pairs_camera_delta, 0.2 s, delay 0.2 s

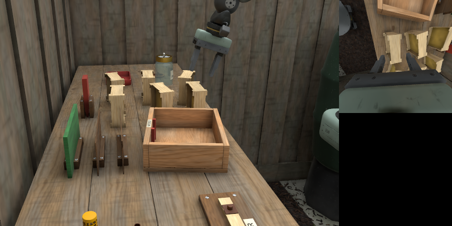R 106 -141 1091, -31 89 32, -93 -21 -30, 60. Camera 437, 1 -93 -37

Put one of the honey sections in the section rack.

position x=-3 y=+12 z=+4 rotation rx=-1.6 ry=+1.4 rz=+0.7
